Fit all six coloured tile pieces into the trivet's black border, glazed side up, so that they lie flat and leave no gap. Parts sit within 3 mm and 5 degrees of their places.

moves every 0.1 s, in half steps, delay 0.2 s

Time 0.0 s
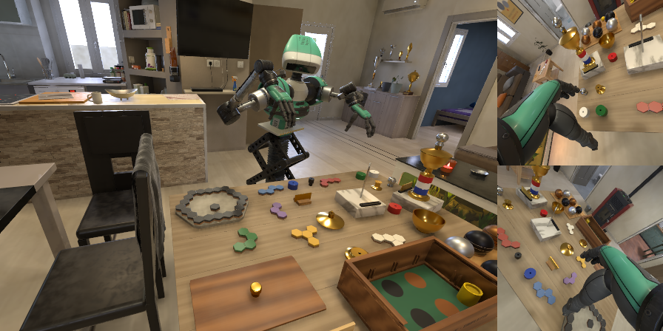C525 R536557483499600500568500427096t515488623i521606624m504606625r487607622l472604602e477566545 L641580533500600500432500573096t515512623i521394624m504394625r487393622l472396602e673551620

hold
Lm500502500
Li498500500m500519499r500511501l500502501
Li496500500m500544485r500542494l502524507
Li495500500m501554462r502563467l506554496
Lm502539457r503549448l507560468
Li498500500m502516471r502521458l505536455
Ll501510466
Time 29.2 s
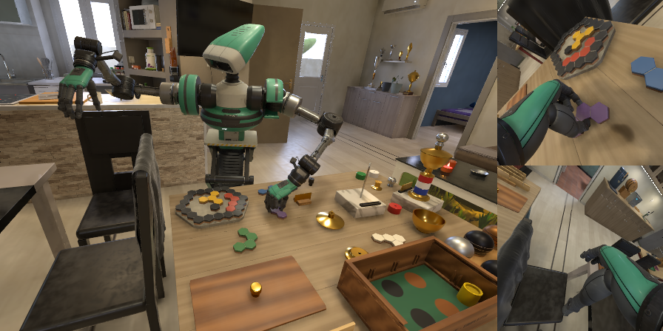C525 R369548442500600500501500400096t515488623i521606624m504606625r487607622l472604602e353540539 L532636440500600500598500519017t515476624i515430625m506457573r490460564l479461558e596567512

Lm500500497r500500497
Lm500500497r500500497l500500498
Lm500500497r500500497l500500498
L496494501500502500500
L481472505500508500500m500500497r500499498l500499498
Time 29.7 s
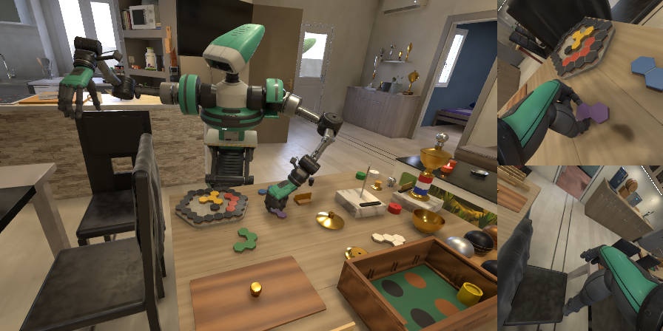C525 R369548442500600500501500400096t515488623i521606624m504606625r487607622l472604602e353540539 L532636440500600500598500519017t515475624i515430625m507457568r490460560l479460554e596567512

L457448508500514500500
L419442515500526500500
L386452521500538500500m500499498r499499499l500499499e457500442
L364470527500546500500e439508428
L360484526500546500500e424512424
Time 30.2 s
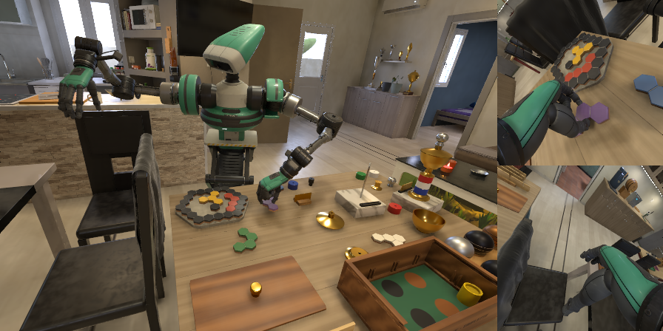C525 R369548442500600500501500400096t515488623i521606624m504606625r487607622l472604602e353540539 L520627443500600500600500505017t515475624i515430625m507457564r490459557l479459552e595567508

L359494528502544500500m500499499r500499499
L360496526500544500500
L359498528500546500500
L359500528500546500500e379508443
L362500527500542500500e373500452
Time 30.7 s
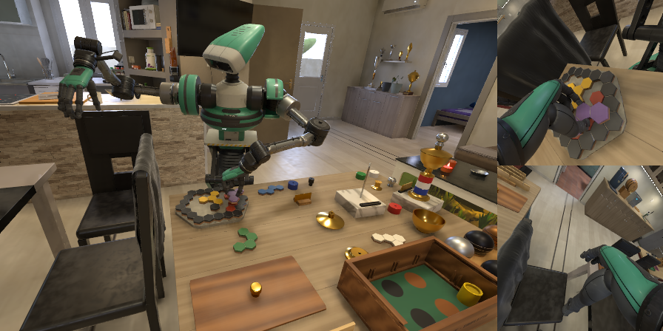C525 R369548442500600500501500400096t515488623i521606624m504606625r487607622l472604602e353540539 L485624449500600500594500466017t515475624i515430625m507455562r490458556l478458551e575570490

L374502524498538500500e375498466
L404508519499530502500e397502482
L435516514499522502500
L469514508
L490504502500504500500
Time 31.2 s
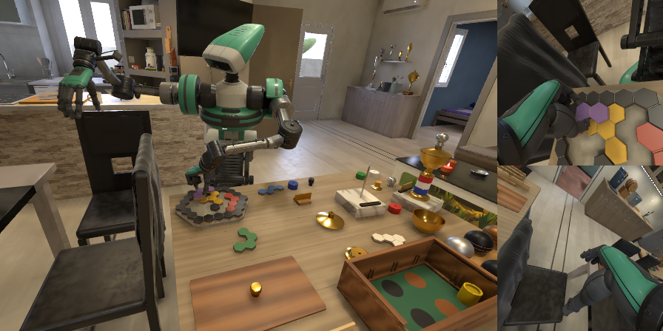C525 R369548442500600500501500400096t515488623i521606624m504606625r487607622l472604602e353540539 L455626455500600500578500437017t515475624i515430625m507455562r490458556l478458551e544571480

hold
hold
hold
L498502500
L498506500498498499500
L498508500
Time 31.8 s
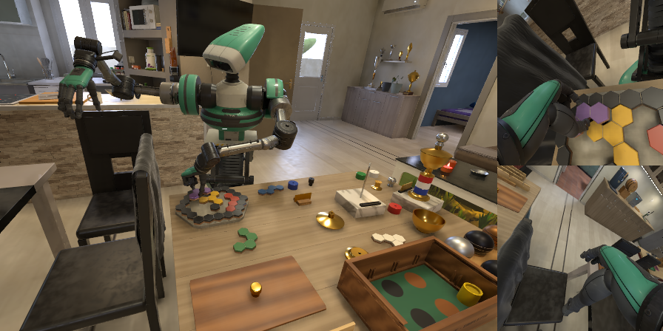C525 R369548442500600500501500400096t515488623i521606624m504606625r487607622l472604602e353540539 L452627455500600500576500435017t515475624i515430625m507455562r490458556l478458551e539572479

L500508500
L500508500
L500506502
L500504502t501492499i501508499
Lt500499500i500501500
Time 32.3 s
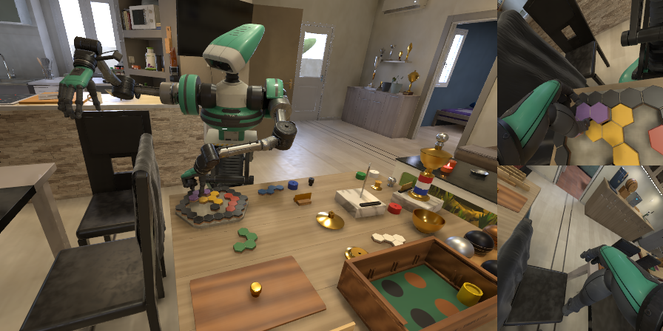C525 R369548442500600500501500400096t515488623i521606624m504606625r487607622l472604602e353540539 L452629455501600499576499435017t515475624i515430625m507455562r490458556l478458551e538572480

Lt500501500i500499500
Lt500501500i500498500
L500500500t500502500i500498500
Li500497500
Li500498500
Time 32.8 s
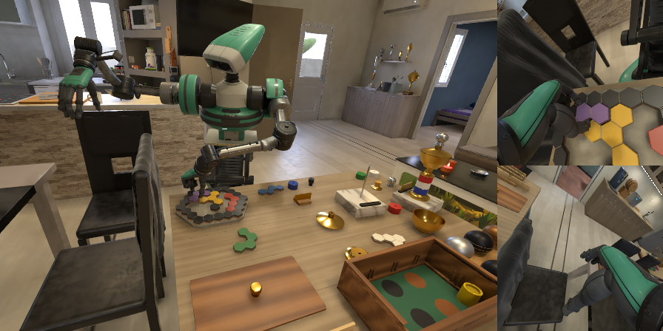C525 R369548442500600500501500400096t515488623i521606624m504606625r487607622l472604602e353540539 L452630455501600499576499435020t515477625i515429625m507455562r490458556l478458551e538573480

Li500498500
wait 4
L515480504500498500500
L536464512500496500500
L571468522500492500500t500502500m500501504r500501502l500501502
L601488533500488500500i500501500m500501506r500502506l500501503e617498523
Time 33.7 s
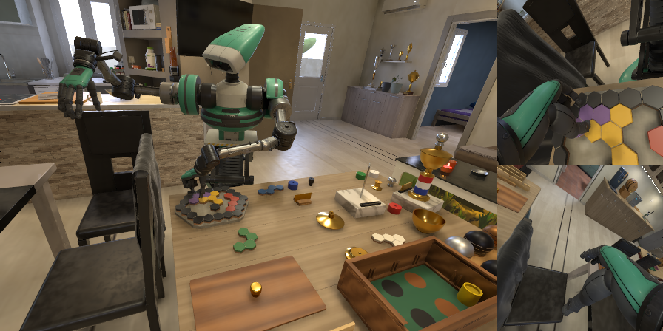C525 R369548442500600500501500400096t515488623i521606624m504606625r487607622l472604602e353540539 L453629455501600499576499435023t515479625i515426625m507455562r490458556l478458551e540572480

L620498537502486500500m500500506e631498538
L622500538502486501500i499500500m500500506l501502504e629496549
L622500538502486501500i500499500m500500505r500500502e622492561
L623502540502486500500m500501504r500500502l501501503e616488571
L623500540502486500500r500500502e606480581
